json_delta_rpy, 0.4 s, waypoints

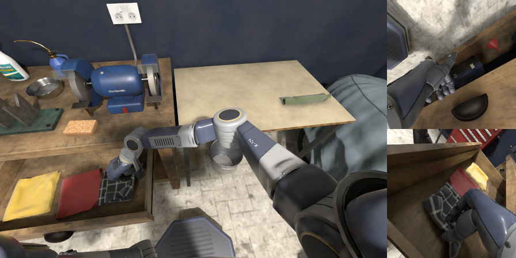R 357 238 765, 0 0 -100, -30 95 0, 22, tips 9 1 124, 19 36 119, 5 41 122, -12 47 122, -28 49 109. L 157 435 714, 100 9 1, -1 0 100, 0, tips 64 -96 80, 20 -33 103, 5 -36 101, -8 -31 95, -22 -29 72. Base. Head -8 53. Camera 106 -9 1400, 59 -8 -80, -14 -99 0

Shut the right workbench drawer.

{"right": {"position": {"x": -4.6, "y": 1.0, "z": 1.1}, "rotation": {"roll": -14.0, "pitch": -4.2, "yaw": -5.8}, "thumb": {"thumb_x": 0.0, "thumb_y": 0.8, "thumb_z": -0.1}, "index": {"index_x": -0.1, "index_y": -0.2, "index_z": -0.1}, "middle": {"middle_x": 0.0, "middle_y": -0.2, "middle_z": -0.1}, "ring": {"ring_x": 0.0, "ring_y": 0.2, "ring_z": -0.1}, "little": {"little_x": 0.0, "little_y": 0.7, "little_z": 0.0}}, "left": {"position": {"x": 0.0, "y": 0.1, "z": -0.1}, "rotation": {"roll": 0.1, "pitch": 0.0, "yaw": 0.0}, "thumb": {"thumb_x": 0.1, "thumb_y": 0.1, "thumb_z": 0.0}, "index": {"index_x": 0.0, "index_y": 0.1, "index_z": 0.0}, "middle": {"middle_x": 0.0, "middle_y": 0.1, "middle_z": -0.1}, "ring": {"ring_x": 0.0, "ring_y": 0.1, "ring_z": -0.1}, "little": {"little_x": -0.1, "little_y": 0.0, "little_z": 0.1}}}
